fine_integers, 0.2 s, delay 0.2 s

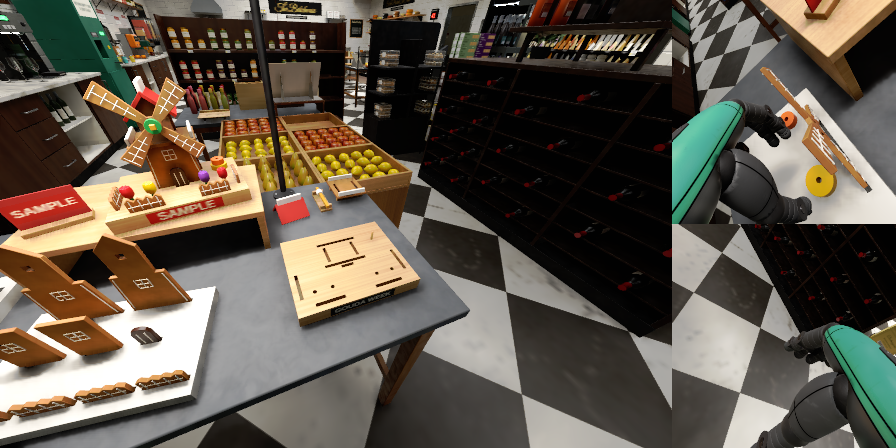R 278 -487 294, 1 0 -100, 78 -62 1, 96, tips 15 -12 123, 21 106 124, 4 106 125, -13 107 122, -28 104 102. L 377 692 127, -1 0 -100, -98 -17 1, 63, tips 15 -8 124, 24 -86 125, 6 -86 125, -10 -41 66, -21 -40 59. Base. Head -4 30. Camera 163 -7 449, 77 -7 -63, -8 -100 1
27780,-48694,29359,28261,13624,76,9600,1494,-1203,12307,2110,10565,12424,395,10633,12532,-1254,10669,12162,-2815,10436,10223,37657,69228,12672,23998,-20160,-116,6317,1533,-771,12449,2388,-8583,12523,604,-8593,12531,-964,-4069,6621,-2081,-3961,5933,0,0,0,-778,5172

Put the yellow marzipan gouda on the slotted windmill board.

27821,-48726,29338,28259,13624,64,9600,1492,-1200,12307,2113,10562,12425,393,10631,12533,-1256,10666,12164,-2816,10434,10224,37625,69622,7667,24052,-20177,-112,6345,1541,-744,12450,2385,-8599,12523,608,-8512,12529,-970,-4086,6629,-2057,-3962,5917,-3,1,0,-778,5173
